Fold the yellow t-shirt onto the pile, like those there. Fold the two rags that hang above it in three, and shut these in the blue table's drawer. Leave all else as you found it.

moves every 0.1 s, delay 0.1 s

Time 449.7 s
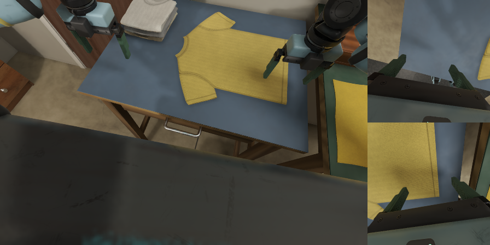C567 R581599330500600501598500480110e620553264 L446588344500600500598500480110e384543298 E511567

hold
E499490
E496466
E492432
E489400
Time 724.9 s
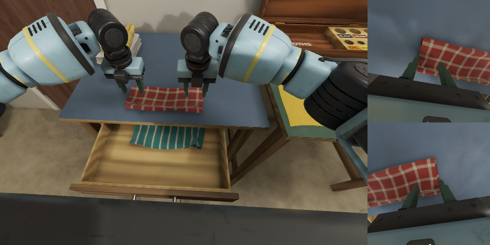C557 R512603346501600508600499495049e573552296 L458603349500600508600501495050e399554294 E503557

R500509503499500499497 L499510502499500500497
R499511503 L500512503
R499510503499500500500 L500511503
R499510503499500500500 L500511502499500501500
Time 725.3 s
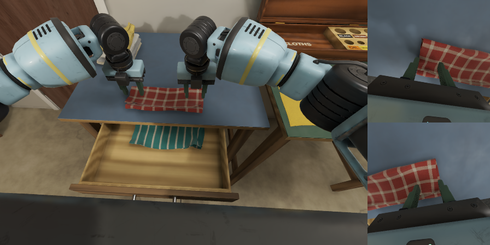C557 R512607347502600507600498495046e571554296 L457607350500600507600501495047e400556294 E503557

R499509502 L501510502
R500506501 L501506501
hold
R500500500 L499500500
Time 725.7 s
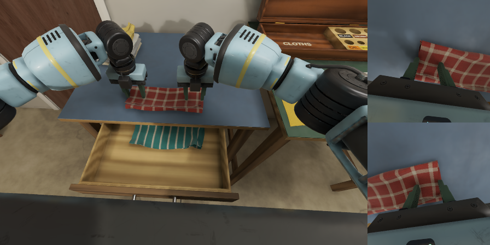C557 R512610348502600506600498495046e570555296 L458610351499600506600502495047e402557295 E503557

hold
hold
R500502500 L500502500
R500504500 L500503500
R500505500 L500504501
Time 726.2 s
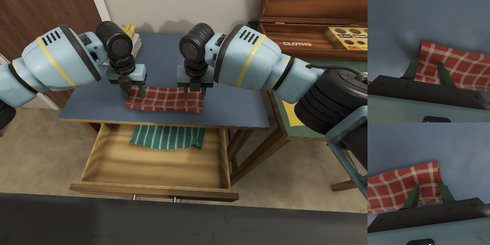C557 R512611348502600506600498495046e570556296 L457611351499600506600502495047e402558295 E503557

R500504501 L500504501500500500497
R500504501 L500504500500500500509
R500505500 L500505500
hold
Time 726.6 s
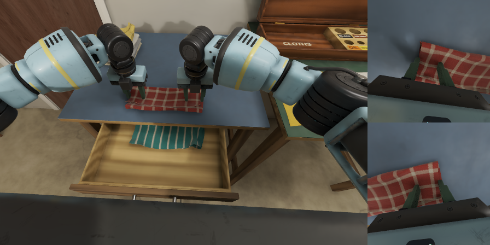C557 R512612349502600506600498495046e570556296 L457612351499600507600501495046e402558295 E503557

L500505500
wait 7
R500505500499500500495 L500506500500500500495
L501505500
R499505501500500499494 L501505500499500500492
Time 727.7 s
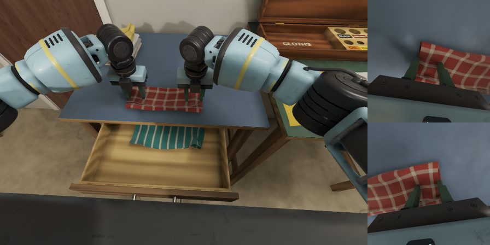C557 R512612349501600506600499495042e570556296 L458612351499600507600501495041e402558295 E503557

R498505501 L501505500
R499505500500501500494 L501505500500500501494
R498505500 L502505500
R499505501499500500494 L502505500500500500494
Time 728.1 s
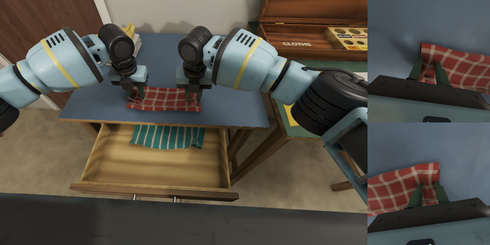C557 R510612349502600506600499495027e569556296 L458612351499600507600502495027e403558295 E503557

R498505501 L503506500
R498505500500500499494 L502505500500500500494
R497505500 L503505500
R498505500500500500494 L503505500499500500494
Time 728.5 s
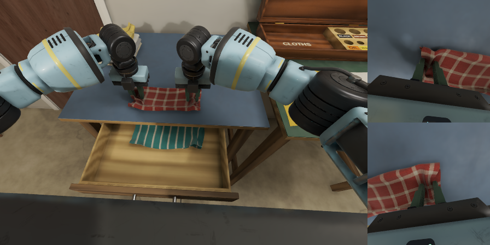C557 R510612349502600506600498495017e567556296 L459612351499600507600501495017e403558295 E503557

R498505500
R498505501500500500494 L502505499500500500493
R497505501 L503505499
R498505500500500500495 L503506500500500500496
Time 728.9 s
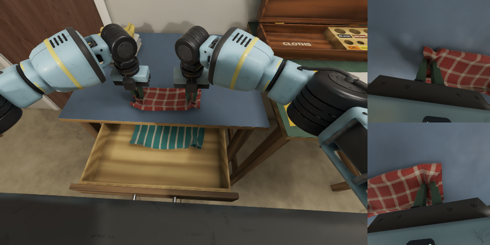C557 R509612349502600506600498495013e567556297 L460612351499600507600502495012e404559296 E503557

R498505500 L503506500
R498505500500500500495 L502505499499500500500
R497505500499500500495 L503505499
hold
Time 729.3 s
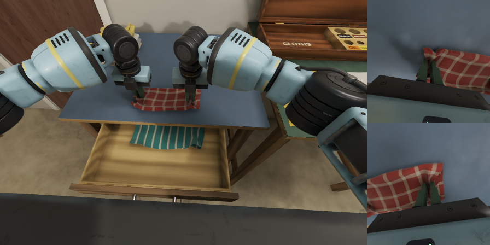C557 R508612349502600506600498495009e566556297 L461612351499600507600502495008e404559296 E503557

R498505500 L502506500
hold
L501505500
hold
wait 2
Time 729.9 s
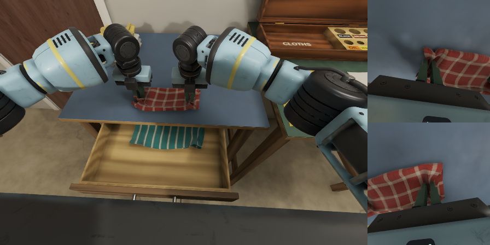C557 R508612349502600506600498495009e565556297 L461612351499600507600502495008e405559296 E503557

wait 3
R499501500 L501502499
R499497500 L501498499
R500492501 L500492500
R500487501 L500487500
R500484500501500501500 L501484500500500499500
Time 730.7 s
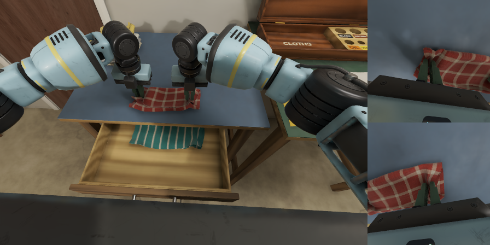C557 R508608349502600506600498495008e566554296 L462609351499600506600502495007e405557296 E503557

R500485500 L501485500500500499495
R500489500 L500489500
R500492500 L500492500
R500496500
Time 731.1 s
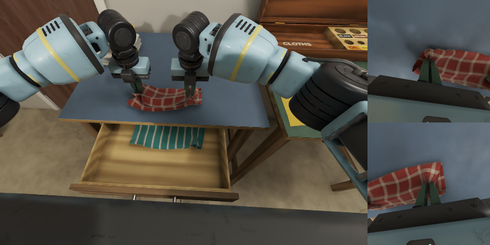C557 R507603349501600506600499495008e567552297 L462603351500600506600501495004e404555296 E503557

hold
R500500500
hold
L499500500
L499499500
R501496500 L499496500
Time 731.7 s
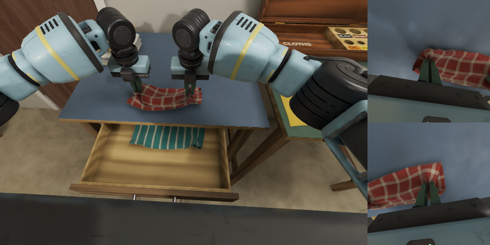C557 R507603349501600506600499495008e567552297 L462603351500600506600501495004e404555296 E503557

R502492499 L499491500
R502488498 L498487499
R502486498 L497485498499500501500
R502488497 L497488497
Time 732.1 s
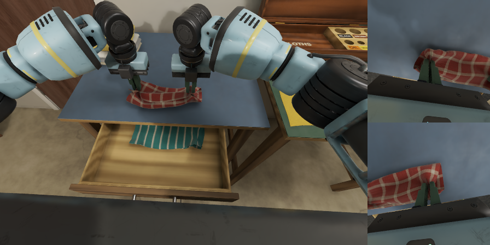C557 R508599348501600506600499495008e568550297 L461598351500600506600501495004e404553297 E503557

R502492496 L498492497
R501495493499500500500 L497495494
R500497490 L497497491
R501498487 L498498488
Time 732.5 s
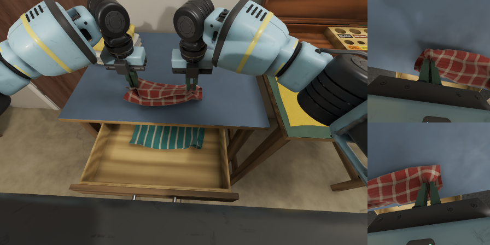C557 R508595346501600506600500495008e570549297 L460595348499600505600501495004e402552296 E503557

R501499485e508499500 L498498485
R501499482 L498498481e488498494
R500499480 L499499480
R500500483 L499499483
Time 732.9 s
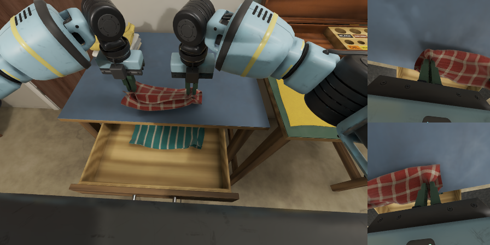C557 R508594338500600506600500495008e574550297 L460594340499600506600501495004e397552294 E503557

R500501487 L499501487
R501500493 L499501493
hold
hold
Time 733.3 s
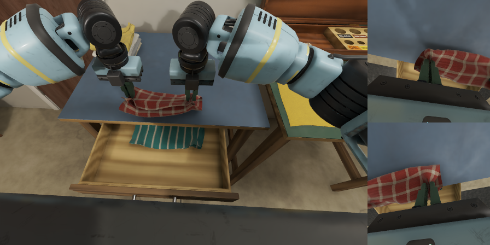C557 R508594334500600506600500495008e575550296 L460594337499600505600501495004e396552293 E503557

R501501500
R501501500500500499500
hold
hold
R501500497 L500500496
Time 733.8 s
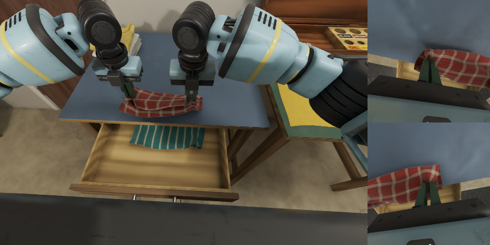C557 R508594334501600506600499495008e575550296 L460594337499600505600501495004e396552293 E503557

R500500492 L500500492
R500501487 L499501487
R500501484 L499501483
R499501480 L499501480500500500500
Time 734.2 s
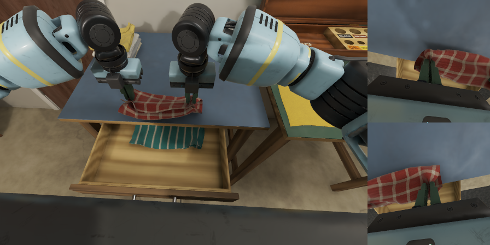C557 R507594329501600506600499495008e577551296 L460594331499600506600501495004e394553291 E503557

R499501478 L499501478
R500501478 L499501478
R500501479 L499501478
R499501479e503499500 L499502479
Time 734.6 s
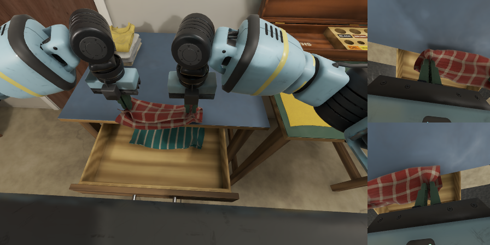C557 R507594321501600506600499495008e579553295 L459594323499600506600501495004e390554288 E503557

R499502479499500499500e503492501 L499502480e492499495
R499502480e504489501 L499501480
R500502480e503494500 L499501480
R500502481 L500503481
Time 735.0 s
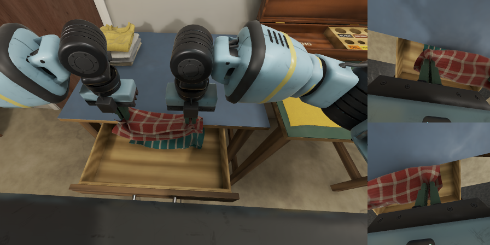C557 R506595311502600506600499495008e581550295 L459595314499600506600501495004e387554286 E503557

R500502481 L500503482
R499504481500500499500 L499504481
R499505481 L499505481501500500500
R499508481 L499508481
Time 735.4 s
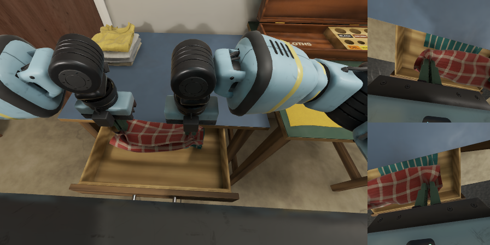C557 R506597303502600506600498495008e581552295 L459596305499600506600501495004e385555284 E503557

R500511481 L499511481
R500514481 L499514481
R500516483 L499516483
R500518486 L499518486
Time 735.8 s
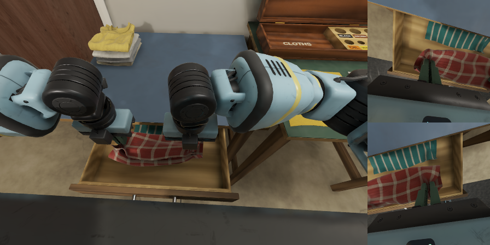C557 R506602295502600506600498495008e581557294 L458602297500600507600501495004e383559281 E503557

R500518490 L499518490
R500518494 L499518494
R500518497e501507498 L499519497
R501520498e502507498 L499520498
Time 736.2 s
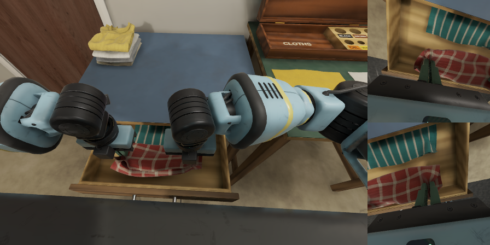C557 R505610291502600506600498495008e581561293 L458610293500600506600501495004e382563279 E503557

R501521498 L499520499
R500521498 L499521499500500501500e500506497
R500521499 L499522499
R501522500 L500522499
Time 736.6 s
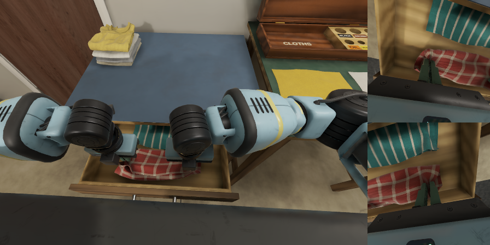C557 R505619290502600506600498495008e581566292 L458619293499600506600501495004e382567277 E503557

R501522500 L500522500
R500519500 L500519500
R500516500 L500516500
R500512500 L500512500
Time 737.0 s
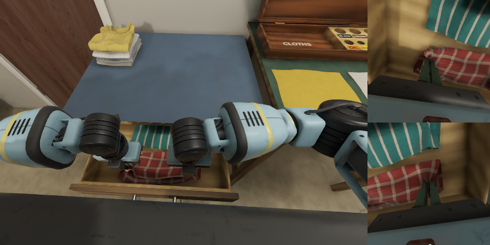C557 R505628290502600506600498495008e581570290 L458628292499600506600501495004e382571276 E503557

R500508500 L500508500
R500504500 L500504500
hold
hold
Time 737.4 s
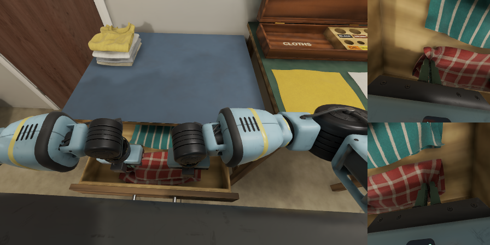C557 R505631290503600506600498495008e581571290 L458631292499600506600501495004e383572275 E503557

R501501500 L499501500500500500510
R503501499500500501508 L497501500500500500513
R504501499 L495501501
R505500500500500500515 L495500501500500500514
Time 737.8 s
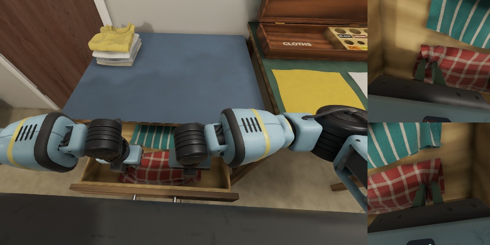C557 R506632290502600506600499495016e582572289 L457632292499600506600501495017e382571275 E503557

R506501500500500500500 L494501500
R506501500500499501512 L494501500500500500512
R507501500 L494501500
R507500500 L493500500
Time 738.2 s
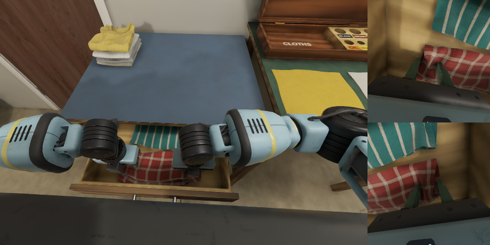C557 R509632290501600506600499496042e586572288 L454632293499600506600501495042e380571273 E503557

R507500499 L492500501
R508500499 L492500501
R509501500 L492500500
R508500500e507496500 L492500500
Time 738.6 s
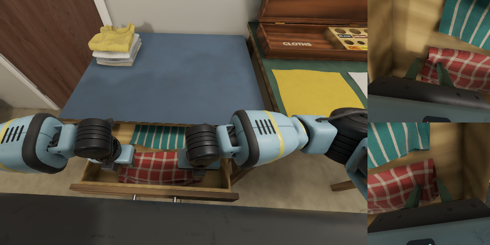C557 R513632290501600506600499496042e589571287 L450632293499600506600501495042e377569270 E503557

R507500499 L492500500
R507500500 L493500500
R506500500 L494500501
R505500500 L495500501
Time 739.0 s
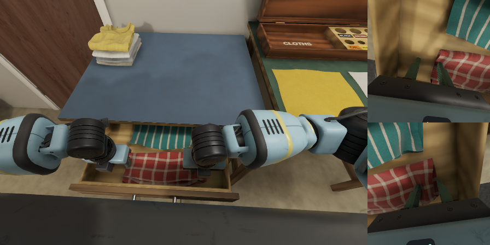C557 R516632289501600506600500496042e592570287 L447632293499600506600501495042e374568268 E503557

R504498500 L496498500
R504496500 L497496500e497493500
R504494500 L497494500
R503493500 L497493500
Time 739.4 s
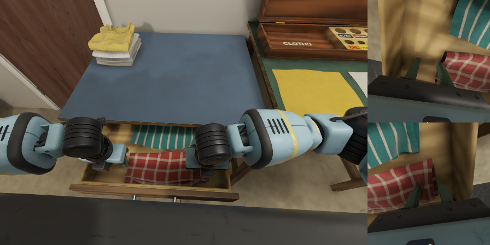C557 R518630289501600506600499496042e594569286 L446630293499600506600501495042e373565268 E503557

R502492500 L497492501
R502491501 L498491501
R501492501 L499492500
R501493500 L500492501
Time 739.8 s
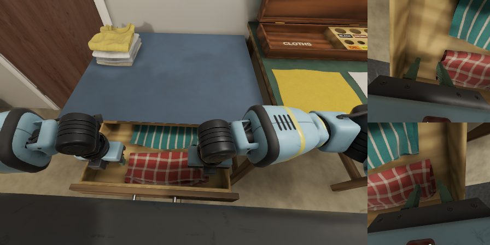C557 R518626290501600506600500496042e595567287 L445626293499600506600501495042e372564267 E503557

R500493500 L500493501
R500493501 L500493501
R500493501 L500493501
R500493501 L500493501
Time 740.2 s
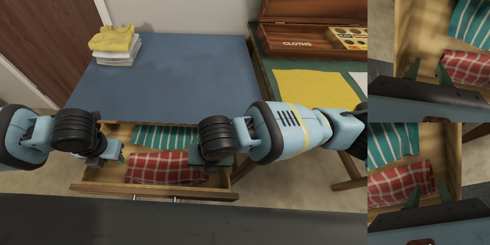C557 R518624290501600506600499496042e595566287 L445623294499600506600501495042e372563268 E503557

R500493501 L500493501
R500493501 L500493502
R500493501 L501493502
R500493501 L501493501
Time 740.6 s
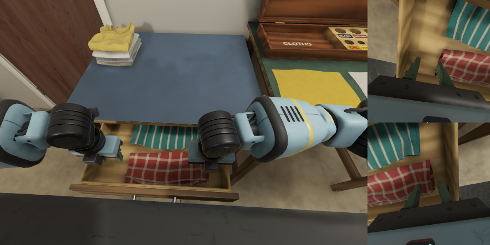C557 R518620290501600506600499496042e595564288 L445620294499600507600501495042e372561268 E503557

R500493502 L500493501
R500493502 L500493502
R501493502 L500493502
R501493502 L500493501
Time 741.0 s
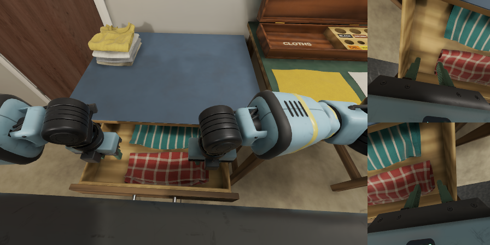C557 R519617291501600506600500496042e595563288 L445617295499600506600501495042e372560269 E503557

R500493502e500493502 L500493501
R499493502 L500493502
R499494502 L500494502
R500495502 L500495502499500500500
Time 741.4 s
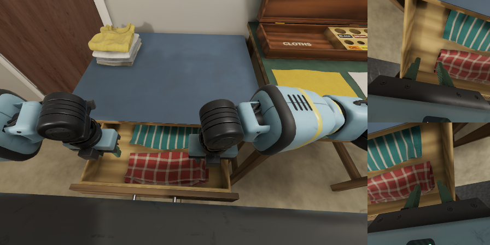C557 R518614292501600506600500496042e595560289 L445614296499600506600501495042e372559269 E503557

R501496502 L500496501
R501497501 L501497501
R500499500
hold
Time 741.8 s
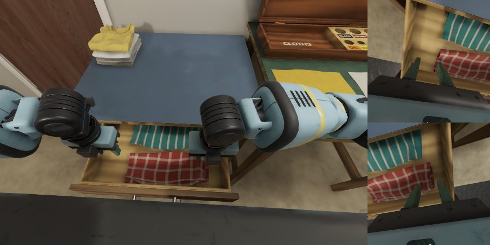C557 R519613292501600506600500496042e595560289 L446613296499600506600501495042e372559270 E503557

hold
R502498500500500500504 L501498499500503500500
R504495500500500500507 L503496499500506500500
R506492500499499500500 L506494499499509500500
R507490501499498500505 L508492498499511500497
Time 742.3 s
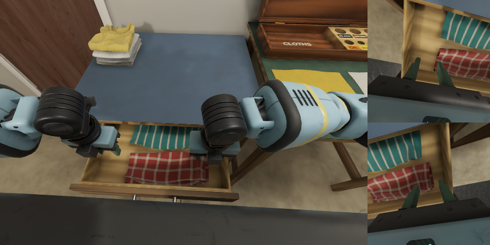C557 R520611292501600505600499496049e597559289 L447611296500600505599501487042e373558271 E503557

R509489501499497500500 L509490497499514500500
R511488501498497500505 L510489496498516500495
R511487501498498500500 L511490496498516500500
R511487501498498500504 L512491496499516500500e509495512
